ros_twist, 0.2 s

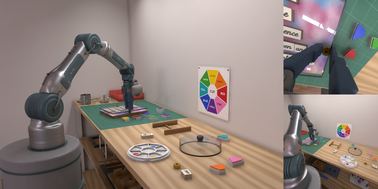R 588 297 53, 1 -11 -99, 6 -99 11, 25. Base. Camera -107 -1209 414, 45 88 -16, 89 -46 -3

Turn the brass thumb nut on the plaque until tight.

twist: {linear: {x: -0.024, y: 0.008, z: -0.002}, angular: {x: 0.00, y: 0.00, z: -2.20}}
gripper: {position: 0.015}
cmd_vel: {linear: {x: 0.000, y: 0.000}, angular: {z: 0.00}}
